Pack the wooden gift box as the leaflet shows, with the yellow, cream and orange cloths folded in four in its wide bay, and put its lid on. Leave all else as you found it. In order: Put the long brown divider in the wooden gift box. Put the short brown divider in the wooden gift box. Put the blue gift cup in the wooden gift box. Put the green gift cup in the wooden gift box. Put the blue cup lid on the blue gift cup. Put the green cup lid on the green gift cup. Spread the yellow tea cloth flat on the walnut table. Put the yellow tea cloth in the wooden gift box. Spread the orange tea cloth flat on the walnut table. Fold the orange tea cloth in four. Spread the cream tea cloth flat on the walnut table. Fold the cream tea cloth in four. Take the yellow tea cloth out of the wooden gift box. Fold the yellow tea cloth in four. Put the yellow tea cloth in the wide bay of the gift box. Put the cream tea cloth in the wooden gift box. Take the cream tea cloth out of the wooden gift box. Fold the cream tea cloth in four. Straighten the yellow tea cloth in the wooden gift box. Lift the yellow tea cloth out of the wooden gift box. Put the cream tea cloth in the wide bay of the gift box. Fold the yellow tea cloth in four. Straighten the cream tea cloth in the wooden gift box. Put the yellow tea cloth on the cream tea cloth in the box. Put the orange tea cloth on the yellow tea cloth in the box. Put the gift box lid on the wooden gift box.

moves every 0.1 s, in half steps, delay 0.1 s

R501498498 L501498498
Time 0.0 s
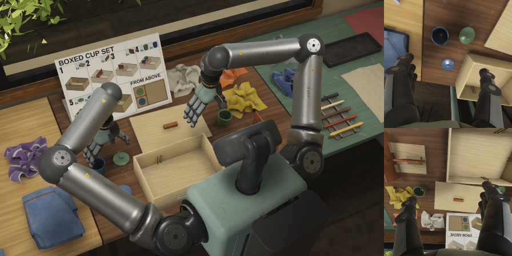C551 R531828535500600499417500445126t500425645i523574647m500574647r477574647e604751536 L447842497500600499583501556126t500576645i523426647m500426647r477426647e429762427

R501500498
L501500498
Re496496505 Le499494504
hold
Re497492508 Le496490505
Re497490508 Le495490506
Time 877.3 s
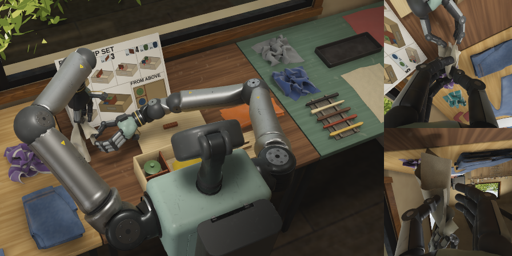C551 R435852515415531458544500410028t500477645i523522646m500522646r477521646e571806539 L424822516500600500490500401000t500509645i523502645m500492648r477503645e416740441

R483502489
R491500495
hold
hold
hold
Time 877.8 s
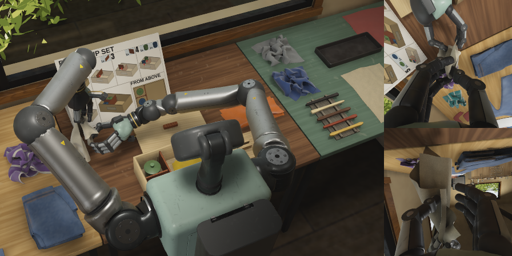C551 R432852514415531458544500410028t500477645i523522646m500522646r477521646e568807538 L424822516500600500490500401000t500509645i523502645m500492648r477503645e416740441

hold
hold
hold
hold
hold
hold
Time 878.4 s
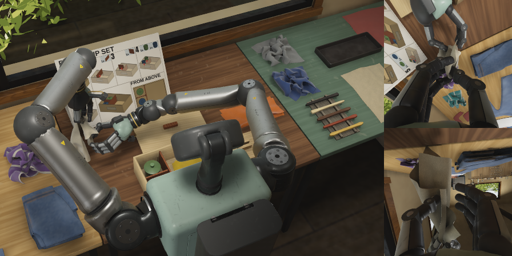C551 R432852514415531458544500410028t500477645i523522646m500522646r477521646e568807538 L424822516500600500490500401000t500509645i523502645m500492648r477503645e416740441

Rt500501500
Rt500504500i500496500m500496500r500496500
hold
Rt500504500i500496500m500496500r500495500
Rt500504500i500496500m500496500r500495500
Rt500504500i500496500m500496500r500495500
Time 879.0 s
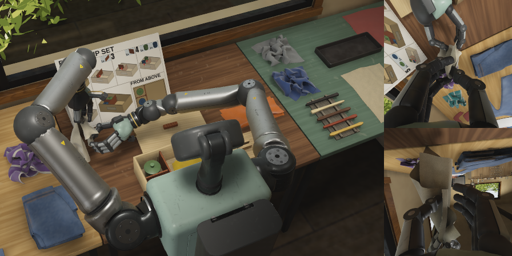C551 R432852514415531458544500410019t500481645i523518646m500518646r477517646e568807538 L424822516500600500490500401000t500509645i523502645m500492648r477503645e416740441

Rt500504500i500496500m500496500r500495500
Rt500504500i500496500m500496500r500495500
Rt500504500i500495500m500496500r500495500
Rt500504500m500496500r500495500
Rt500504500i500495500m500495500r500495500
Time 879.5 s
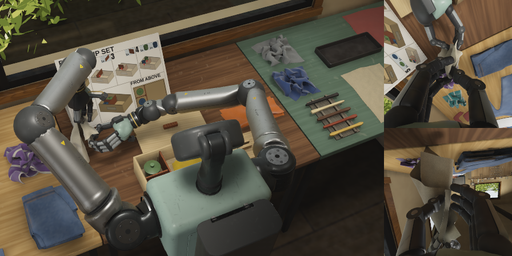C551 R432852514415531458544500410008t500486645i523512646m500512646r477510647e568807538 L424822516500600500490500401000t500509645i523502645m500492648r477503645e416740441

Rt500504500i500495500r500495500
Rt500504500i500495500m500495500r500495500
Rt500504500i500495500m500495500r500495500
Rt500504500i500495500m500495500r500495500
Rt500504500i500495500m500495500r500496500
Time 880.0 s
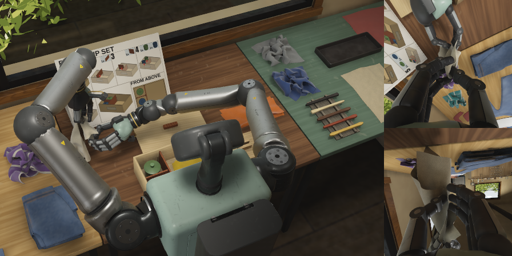C551 R432852514415531458544500410000t500490645i523505647m500507647r477503647e568807538 L424822516500600500490500401000t500509645i523502645m500492648r477503645e416740441

Rt500505500i500495500m500494500
Rt500506500m500493499
Rt500503499i500499500m500496499
Rt500507497i500498499m500493497r500497499
Rt500511495i500496498m500491496r500496498
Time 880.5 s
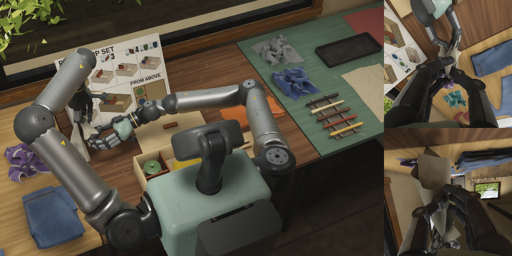C551 R432852514415531458544500410000t500491646i523501647m500507649r477500647e568807538 L424822516500600500490500401000t500509645i523502645m500492648r477503645e416740441

Rt500511495m500490496r500496498
hold
hold
Ri500499500
hold
